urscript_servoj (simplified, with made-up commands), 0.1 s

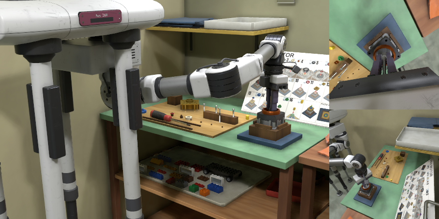R joints 84 99 -80 91 -80 100 -143, 666 -329 904, -1 0 -100, -48 -88 0, 14. Torso joints 520. Base. Camera -696 -983 1309, 73 62 -27, 64 -77 -2
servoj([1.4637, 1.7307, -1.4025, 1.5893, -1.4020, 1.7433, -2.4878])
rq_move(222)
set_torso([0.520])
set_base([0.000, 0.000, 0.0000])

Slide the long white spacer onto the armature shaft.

rq_move(187)
set_base([0.000, 0.000, -0.0003])
